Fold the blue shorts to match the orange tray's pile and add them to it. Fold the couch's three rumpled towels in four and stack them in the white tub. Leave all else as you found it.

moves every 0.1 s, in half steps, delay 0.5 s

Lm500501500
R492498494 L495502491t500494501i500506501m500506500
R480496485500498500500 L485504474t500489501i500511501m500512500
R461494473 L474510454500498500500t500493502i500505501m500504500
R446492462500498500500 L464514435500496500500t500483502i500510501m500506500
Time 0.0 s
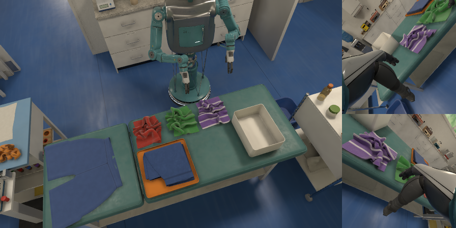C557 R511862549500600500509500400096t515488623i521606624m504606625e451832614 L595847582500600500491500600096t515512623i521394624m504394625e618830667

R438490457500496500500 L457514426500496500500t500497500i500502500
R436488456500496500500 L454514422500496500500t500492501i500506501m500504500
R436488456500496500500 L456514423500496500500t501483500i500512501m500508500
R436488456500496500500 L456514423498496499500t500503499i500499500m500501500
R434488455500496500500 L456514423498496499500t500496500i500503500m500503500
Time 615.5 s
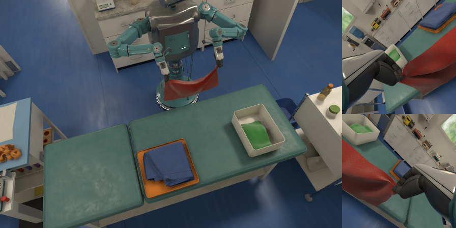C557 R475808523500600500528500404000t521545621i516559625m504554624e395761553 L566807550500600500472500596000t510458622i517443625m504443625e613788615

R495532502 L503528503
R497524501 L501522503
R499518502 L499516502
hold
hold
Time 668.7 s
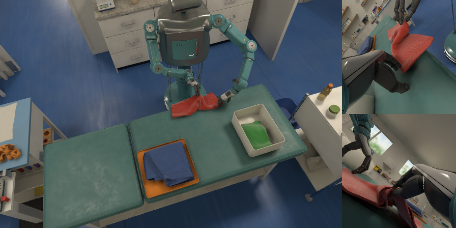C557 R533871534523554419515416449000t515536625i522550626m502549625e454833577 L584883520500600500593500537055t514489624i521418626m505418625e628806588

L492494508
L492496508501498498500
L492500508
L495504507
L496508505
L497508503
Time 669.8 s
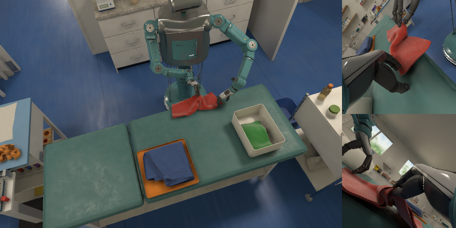C557 R533871534523554419515416448000t515536625i522550626m502549625e454833577 L582883523501600500593499538055t514489624i521418626m505419625e629805590

hold
hold
L498502499499502502500
L498504499m500498500
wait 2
L500502500
hold
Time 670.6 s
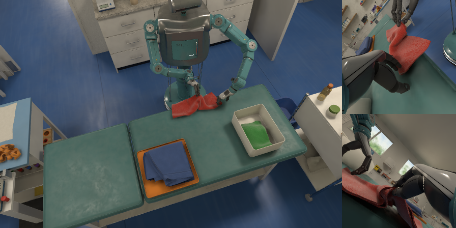C557 R533871534523554419515416448000t515536625i522550626m502549625e454833577 L582883523500600500593500537055t514489624i521418626m504419626e629806590

L500504500
L503504499i500500499
L504502500
L509502499m501497500
L513502501
L517502501
L521502502i499501501m499500500
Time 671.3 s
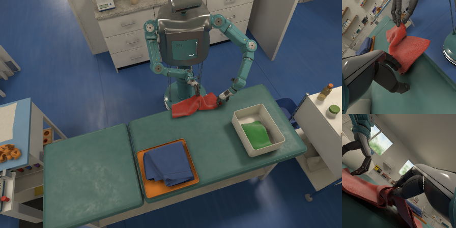C557 R533871534523554419515416448000t515536625i522550626m502549625e454833577 L581884523500600500593501537055t514489624i521418625m504419625e628806590

L522504500i499502501m500501500
L522504500m500502500
L523502501i500504500m500502500
L526502500t501500500i500506500
L526504500i500506500
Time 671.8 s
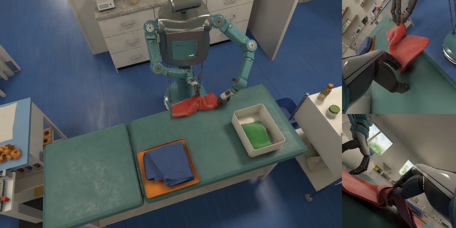C557 R533871534523554419515416448000t515536625i522550626m502549625e454833577 L584884523500600500593501537057t514489624i521417625m505416625e629806590

L525504502i500506500
L525504502i499507500
L523504501
L522504500i499507500
L522504500
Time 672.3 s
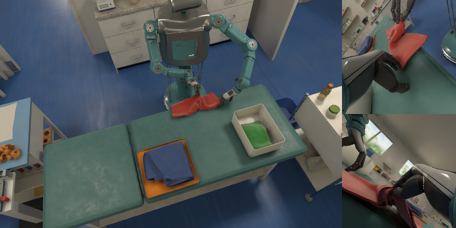C557 R533871534523554419515416448000t515536625i522550626m502549625e454833577 L590884523499600500593501537057t515489624i521415625m504418625e630806591

L521504502i500507499
L517504501
L513504501i500507499
hold
hold
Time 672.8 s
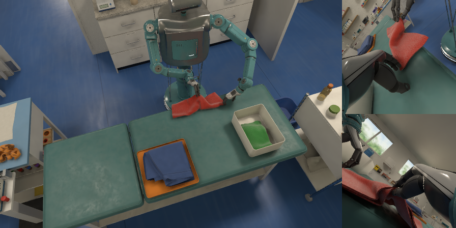C557 R533871534523554419515416448000t515536625i522550626m502549625e454833577 L595885524499600499593501537056t515489624i521417626m504418625e630805592

Li499505500
hold
L502502501t500502500i499501501m500498500
L502492501t500508500i500494501m500492500
L500480500501500498500t500513500i500487501m500487500
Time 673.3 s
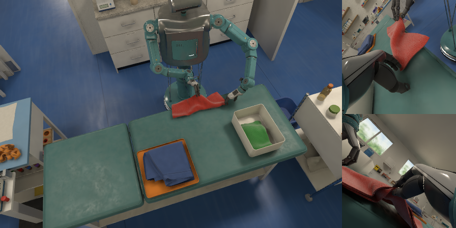C557 R533871534523554419515416448000t515536625i522550626m502549625e454833577 L597885524499600500593501537055t515488624i521419625m504418625e630805592

L498464499t500517500i500479499m500483500
L494452500501500498500t500517499i500482498m500483500
L491452501
L491456501i500495499
L489464500
L485470500500502500500
L480474500
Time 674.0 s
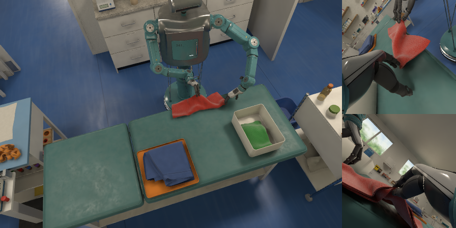C557 R533871534523554419515416448000t515536625i522550626m502549625e454833577 L598879524500600500593500537087t515504625i521402626m504402626e632803593

L474474500500502500500
L465476501502502501500
L459478500502502501500
L453478498500502500500
L451480497500502500500
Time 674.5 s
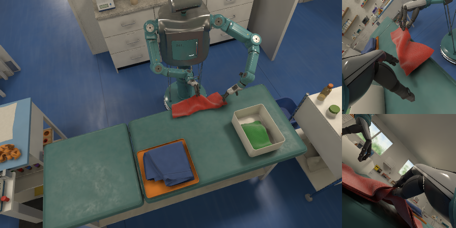C557 R533871534523554419515416448000t515536625i522550626m502549625e454833577 L594868524501600500593499536096t515512623i521394624m504394625e636797594

L449482498500502500500
L446484499500502500500
L444486498e490504478
L444490498499502502500e488504478
L447492497499504502500
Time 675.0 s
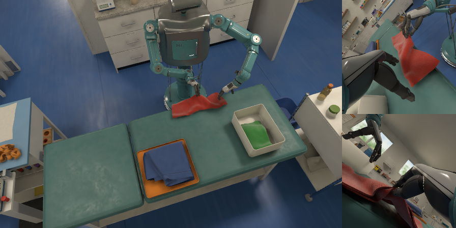C557 R533871534523554419515416448000t515536625i522550626m502549625e454833577 L583862524501600500594499534096t515512623i521394624m504394625e635797592

L449494498
L449498498500502500500
L449500498500502500500
L447500497500502500500
L445502497500502500500
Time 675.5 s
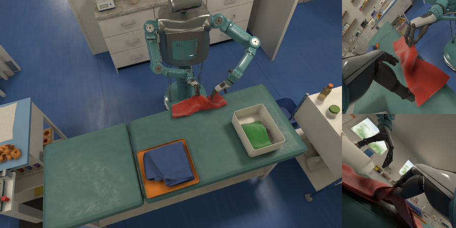C557 R533871534523554419515416449000t515536625i522550626m502549625e454833577 L569859523501600500595499532096t515512623i521394624m504394625e631799586

L443504496500502500500
L443506496500502500500
L443506496
L447508497500502500500
L453510498
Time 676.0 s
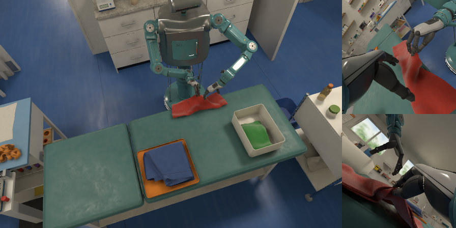C557 R533871534523554419515416448000t514536625i522550626m502549625e454833577 L555859523501600500595499531096t515512623i521394624m504394625e625803580

L461510499499502502500
L472510499499502502500
L482516501
L488526504500502500500
L492538503
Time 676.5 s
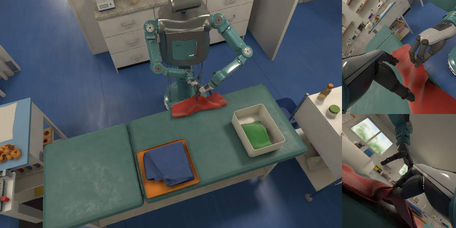C557 R533871534523554419515416448000t514536625i522550626m502549625e454833577 L541861522501600501596499529096t515512623i521394624m504394625e617808574

L497548503
L498554504
L499552502
L499548502498500499500
L500542500
